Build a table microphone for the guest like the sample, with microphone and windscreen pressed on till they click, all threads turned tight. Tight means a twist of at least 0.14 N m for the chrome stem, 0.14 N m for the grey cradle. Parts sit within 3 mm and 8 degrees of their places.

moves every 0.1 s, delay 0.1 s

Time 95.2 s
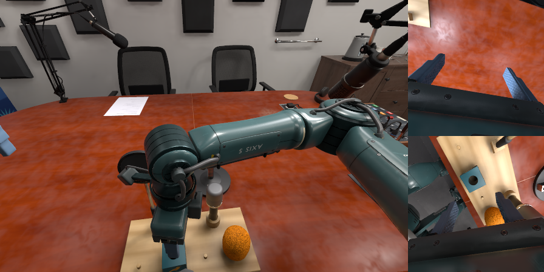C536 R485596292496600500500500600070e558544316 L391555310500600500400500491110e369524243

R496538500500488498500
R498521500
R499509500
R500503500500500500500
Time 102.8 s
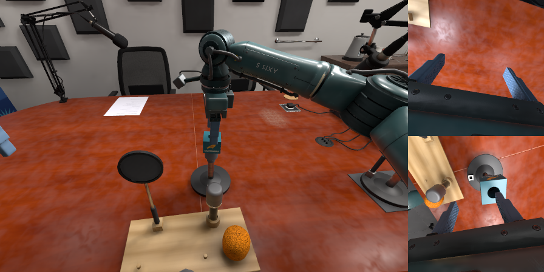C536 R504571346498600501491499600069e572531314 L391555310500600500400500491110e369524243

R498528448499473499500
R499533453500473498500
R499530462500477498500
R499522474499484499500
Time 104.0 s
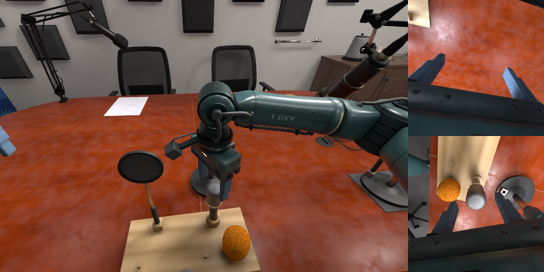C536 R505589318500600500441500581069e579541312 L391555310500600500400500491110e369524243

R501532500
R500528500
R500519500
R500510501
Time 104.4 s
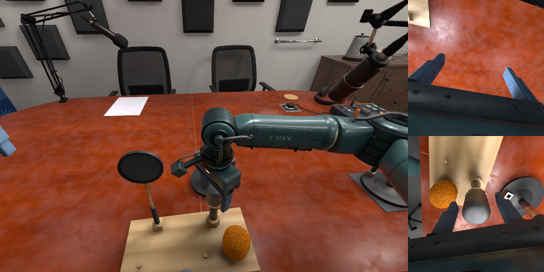C536 R506601318500600501441500581069e581548312 L391555310500600500400500490110e369524243

R500504500
hold
hold
R500500500500500500460
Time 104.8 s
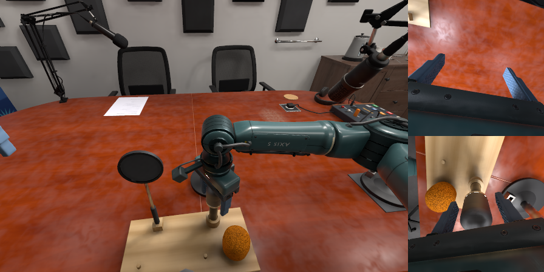C536 R505604318500600501441499581069e581549311 L391555310500600500400500490110e369524243

R500500500500500500460
R500500500500500500460
R500500500500500500460
R500500500500500500460
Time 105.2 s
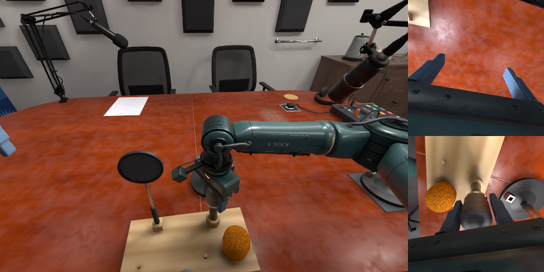C536 R505604318500600501441499581045e581549311 L391555310500600500400500490110e369524243

R500500500500500500490
R500500500500500500490
R500500500500500500490
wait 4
R500492500
R500484500
R500474500
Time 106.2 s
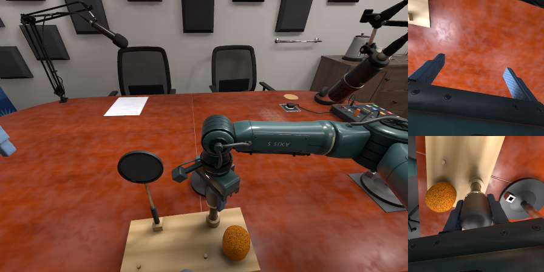C536 R506603318500600501441500581042e581549311 L391555310500600500400500491110e369524243

R499466501500501501500
R499455505500503501500
R498448511499505501500
R496443518499507501500e492468501
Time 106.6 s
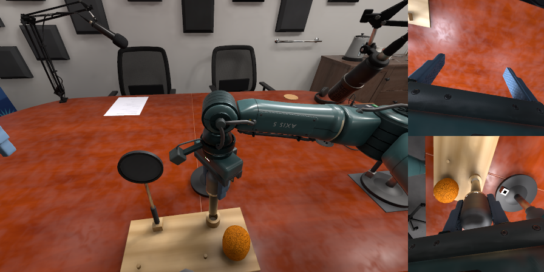C536 R505589319499600501443499582042e581542312 L391555310500600500400500490110e369524243

R495442524499509501500e489458499
R495442529499511501500e487457497
R496446532500513501500e484458495
R498453539500515500500e482463494
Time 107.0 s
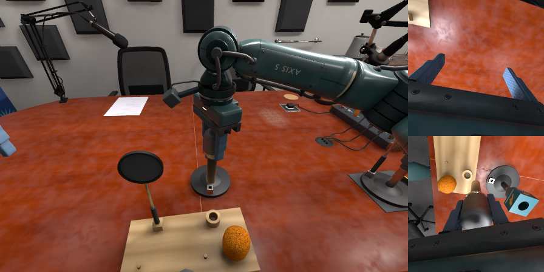C536 R504565329498600499454500589042e576527312 L391555310500600500400500491110e369524243

R500463544501517499500e478467494
R503479549501518499500e475480497
R505493549501517499500e474493501
R505502538501513499500
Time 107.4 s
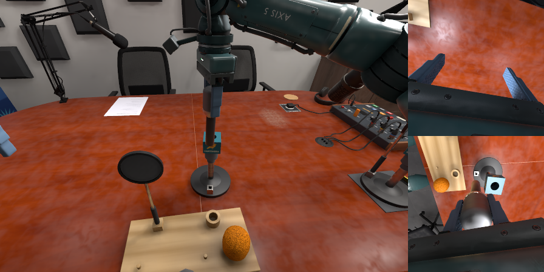C536 R503550347499600499476501597042e567513310 L391555310500600500400500490110e369524243

R503504524501508499500
R502504511501504499500
hold
hold
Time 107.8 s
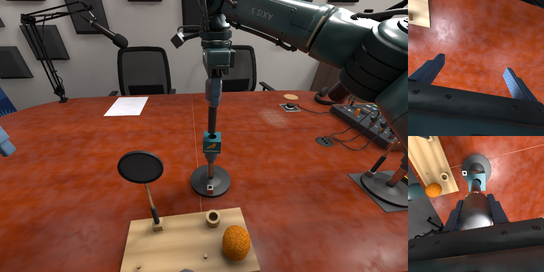C536 R505551358500600500490500599042e560514310 L391555310500600500400500490110e369524243

R500500500
hold
R501501501
R501503501
R501506501
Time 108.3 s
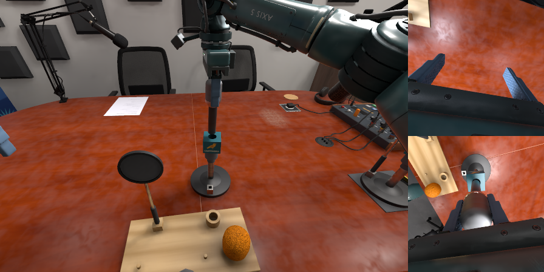C536 R505551358500600500490500599042e560514310 L391555310500600500400500491110e369524243

R500507500
R500507500
R500507500
R501507500
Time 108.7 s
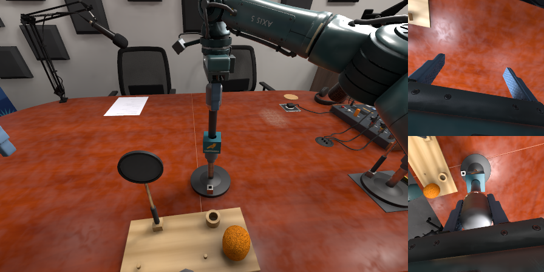C536 R505554358500600500490500599042e561515311 L391555310500600500400500491110e369524243

R500506500
R500503500
hold
hold
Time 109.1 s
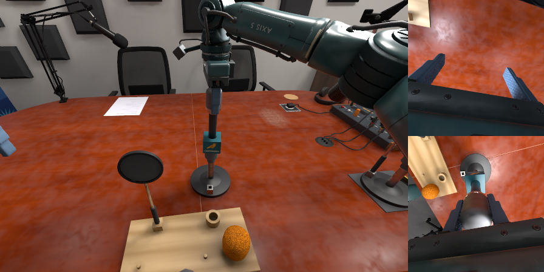C536 R505557359500600500490500599042e562517311 L391555310500600500400500490110e369524243

R500505500
R500512500
R500518500
R500520500
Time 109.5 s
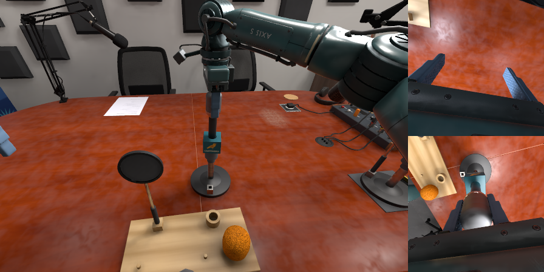C536 R505560359500600500490500599042e563518312 L391555310500600500400500491110e369524243

R500521500
R500520500
R500520500
R501519500
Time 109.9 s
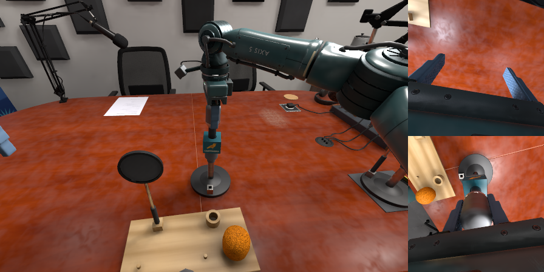C536 R505569358500600500490500599042e564522313 L391555310500600500400500490110e369524243

R500515500
R500510500
R500507501
R500507501
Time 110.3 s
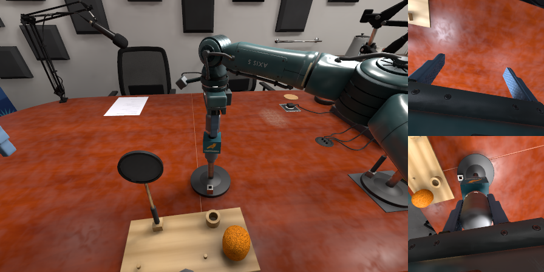C536 R505575358500600500490500599042e565525313 L391555310500600500400500490110e369524243

R500509501
R501512501
hold
hold
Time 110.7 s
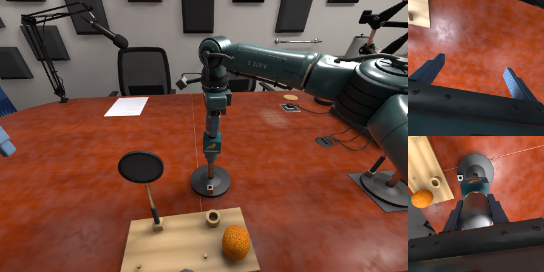C536 R505575359500600500490500599042e565526314 L391555310500600501400500491110e369524243

R500512501
hold
R500512501500500499500
hold
hold
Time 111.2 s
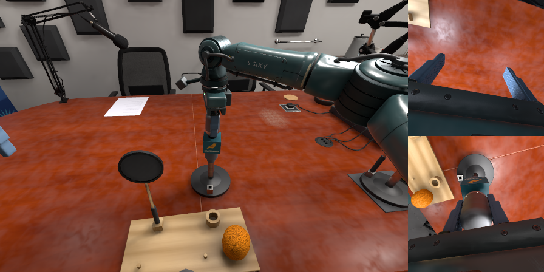C536 R505575359500600500490500599042e565526314 L391555310500600500400500490110e369524243

R501514501
R501516501
R501518501
R501519502
hold
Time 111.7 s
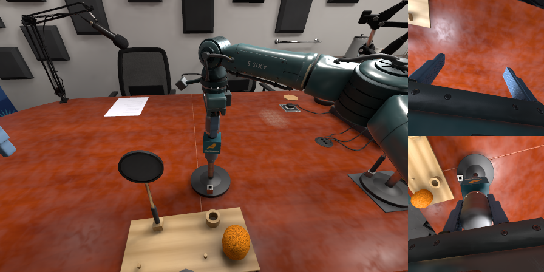C536 R505575359500600501490499599042e565526314 L391555310500600501400500490110e369524244

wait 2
R501516501
R501512501
R501508501
R501504501
R501500501
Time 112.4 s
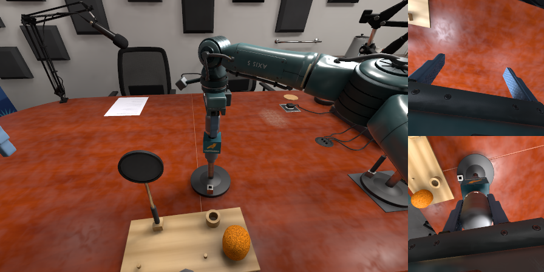C536 R505575359500600500490500599042e565526314 L391555310500600500400500490110e369524243

R501497501
hold
hold
hold
R500499500
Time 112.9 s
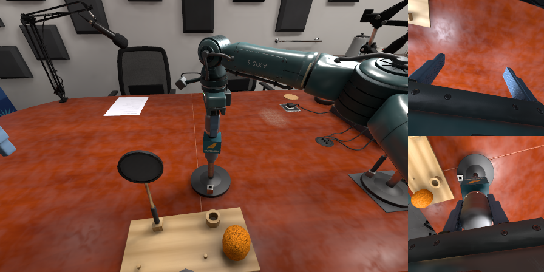C536 R505575358500600500490500599042e565525313 L391555310500600500400500490110e369524243

hold
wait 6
R500500500500500500528
hold
hold
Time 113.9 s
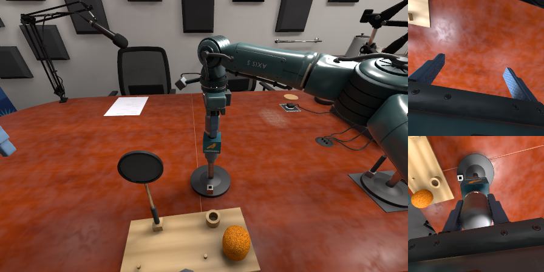C536 R505575358500600500490500599047e565525313 L391555310500600500400500491110e369524243

hold
hold
hold
R500498500
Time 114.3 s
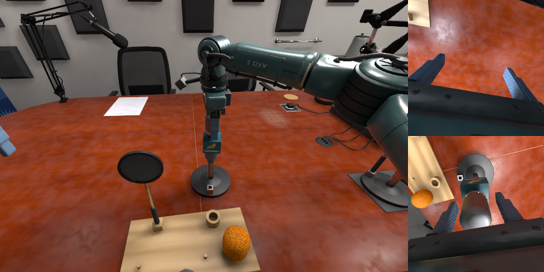C536 R505575358500600500490500599070e565525313 L391555310500600500400500490110e369524243

R501490500
R501479500500500500513
R501469500
R500461498500498500500
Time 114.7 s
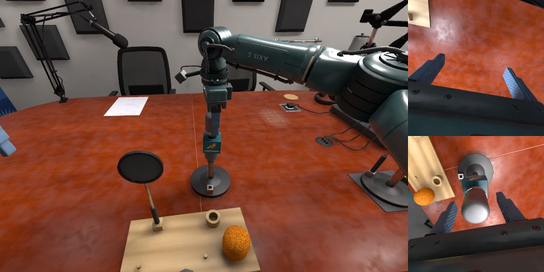C536 R505569358500600500490500599078e565523313 L391555310500600500400500490110e369524243

R500455490499495501500
R501456480499492501500
R501470467500488501500
R501488456500484502500
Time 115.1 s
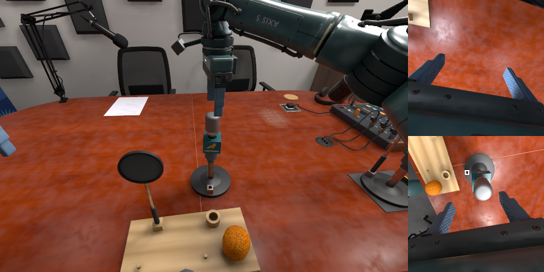C536 R505551353499600500481500598083e564516311 L391555310500600500400500490110e369524243

R503511447499481502500
R505528443499478501500
R508542444499476501500e532519497
R511549450499476500500e529522497
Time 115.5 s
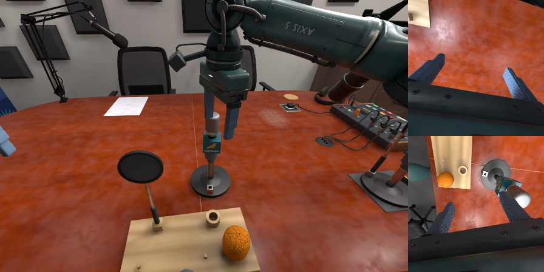C536 R507557330497600500453499588083e577517309 L391555310500600500400500491110e369524243

R514553456499476499500e525524497
R516557458499475499500
R517558462500475499500
R517558466501477499500
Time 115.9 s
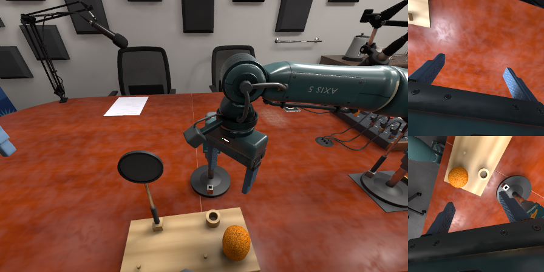C536 R513579312498600499425500567083e588527307 L391555310500600500400500490110e369524243

R514557471501480499500
R511552477500483499500
R507539486500489499500e505518499
R504524494500495500500e501510500
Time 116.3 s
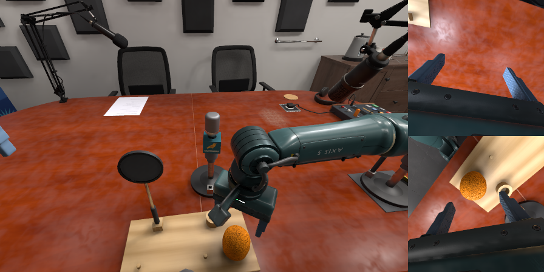C536 R519602301500600500410500543083e594539306 L391555310500600500400500490110e369524243

R501512498e500504500
hold
hold
hold
R500506500
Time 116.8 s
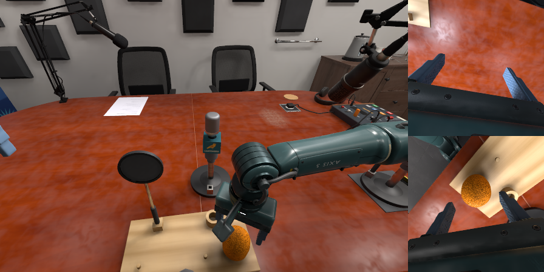C536 R519606300500600500409500541083e594542306 L391555310500600500400500491110e369524243

R500515500
R500528500
R500536500501500500500
R500535499
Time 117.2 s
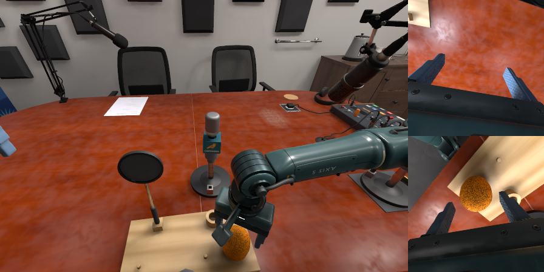C536 R519613300499600500409500541083e594546306 L391555310500600500400500491110e369524243

R500528500
R500518500
R500510500
R500504500
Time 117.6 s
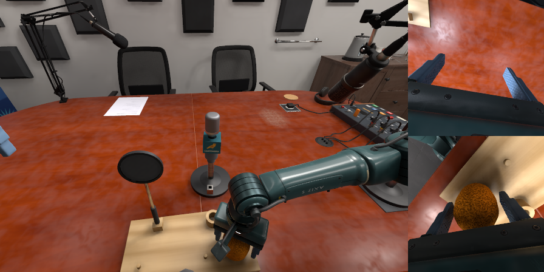C536 R519625299499600500409499541083e593552306 L391555310500600500400500490110e369524243

hold
hold
R500500500500500500471
hold
hold
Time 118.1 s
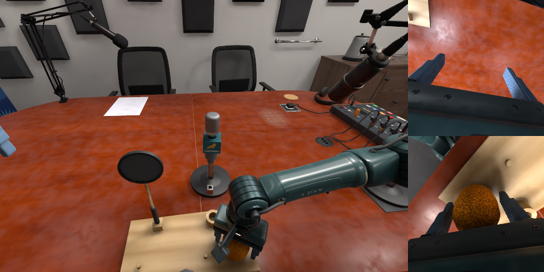C536 R519626299499600500409499541081e593553306 L391555310500600500400500490110e369524243

hold
hold
hold
hold
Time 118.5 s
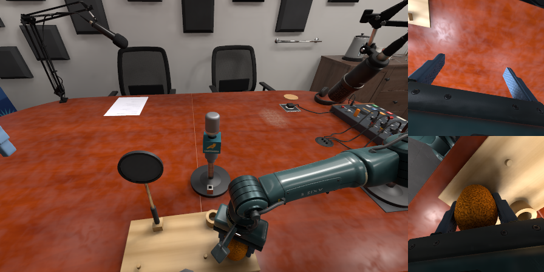C536 R519626299499600500409499541058e593553306 L391555310500600500400500490110e369524243

hold
hold
R500492500
R500481501500500500497
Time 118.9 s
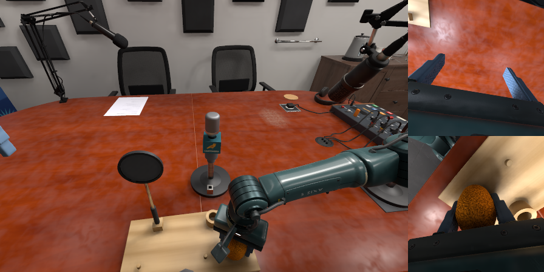C536 R519626299499600500409499541055e593553306 L391555310500600500400500490110e369524243

R498465506500502500496
R495452512499504500508
R492443519497505501508e498468502 Le500500500
R490440524496506502500
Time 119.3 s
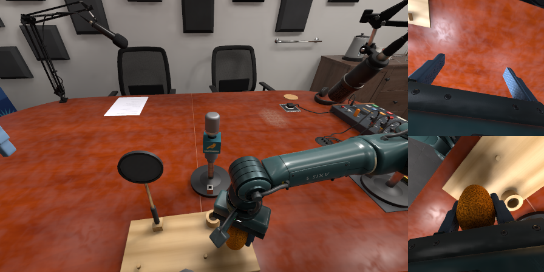C536 R518612302499600500410499544053e593546306 L391555310500600500400500491110e369524243

R488440527497507502500
R487440529497507502500
R487441530497508502500
R487443531498509501500
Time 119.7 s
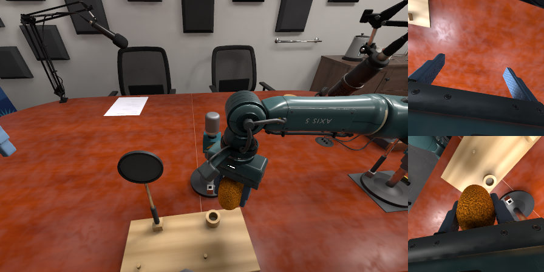C536 R513587313496600495415499552053e590534307 L391555310500600500400500490110e369524243

R487443535499510501500
R487447540500511500500e475472503
R489456548501512499500
R491465555503514497500
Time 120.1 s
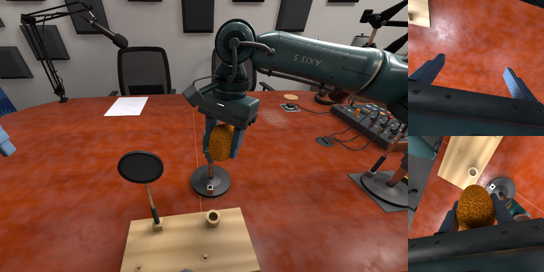C536 R508563328494600493423500564052e581523309 L391555310500600500400500490110e369524243

R495480558504514496500
R497492556504513496500
R499501543504510497500
R500504528503506498500
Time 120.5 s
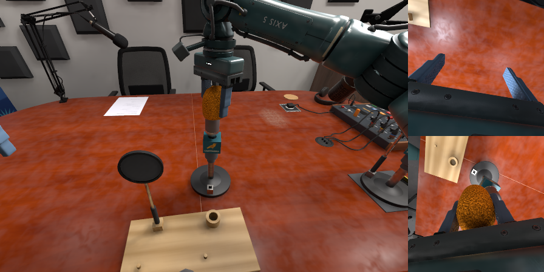C536 R505553351498600497437501578052e566517311 L391555310500600500400500490110e369524243

R501503514502503499500
R501502505
hold
hold
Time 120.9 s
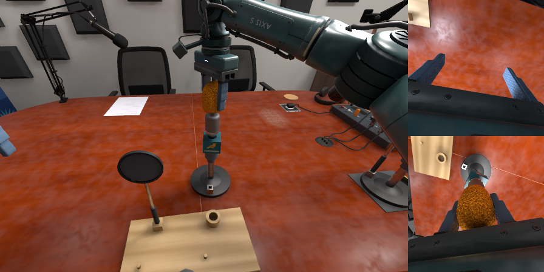C536 R505554359500600500442500581052e561517312 L391555310500600500400500491110e369524243

R500504500
R500507500
R500508500
R500507500
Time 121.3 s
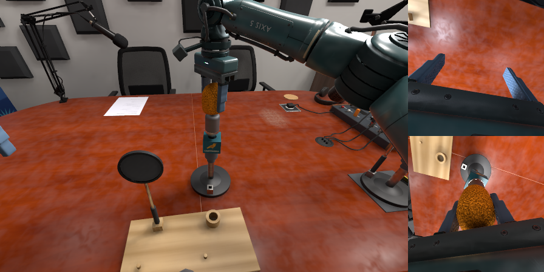C536 R505555358500600500442500581052e561518312 L391555310500600500400500491110e369524243

R500506500
R500504500
R500503500
R500503500
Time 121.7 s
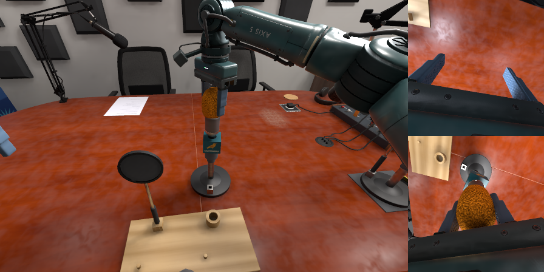C536 R505558358500600500442500581053e562519312 L391555310500600500400500490110e369524243

R500503500500500500508
R500502500500500500508
R500501500500500500508
R501501500500500500508
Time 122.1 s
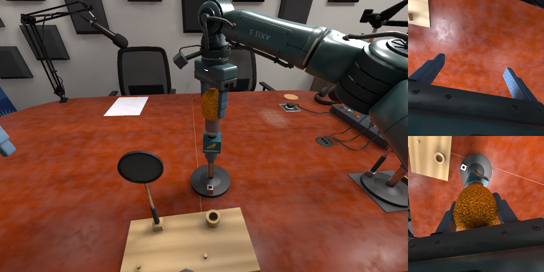C536 R505559358500600500442500581060e562520312 L391555310500600500400500490110e369524243

R501501500500500500508
R500500500500500500508
R500500500500500499508
hold
